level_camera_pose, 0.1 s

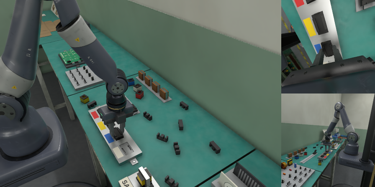R -117 582 580, -10 100 0, 86 8 50, 31. Base. Camera 618, -3 58 82, 100 5 0
R471645395490600500586508550031 B500500500

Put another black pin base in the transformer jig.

R471646395490600500586508550000
